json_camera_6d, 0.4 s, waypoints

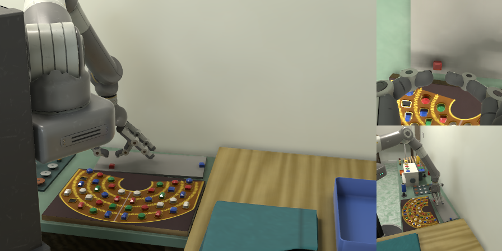R -242 96 1997, 3 93 37, 100 -2 -3, 18, tips 0 -22 158, 30 125 157, 0 20 161, -30 125 157. Base. Camera 892, 2 -93 -37
{"arm": {"position": [-0.242, 0.096, 1.997], "rotation": [0.023, -0.374, 0.927, 0.999, -0.019, -0.033], "gripper": 0.018, "thumb": [0.000, -0.022, 0.158], "index": [0.030, 0.125, 0.157], "middle": [0.000, 0.020, 0.161], "ring": [-0.030, 0.125, 0.157]}, "base": [0.000, 0.000, 0.000]}

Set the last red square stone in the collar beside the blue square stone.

{"arm": {"position": [-0.242, 0.126, 2.009], "rotation": [0.024, -0.374, 0.927, 0.999, -0.018, -0.033], "gripper": 0.018, "thumb": [0.000, -0.021, 0.158], "index": [0.030, 0.125, 0.157], "middle": [0.000, 0.019, 0.160], "ring": [-0.030, 0.124, 0.157]}, "base": [0.000, 0.000, 0.000]}
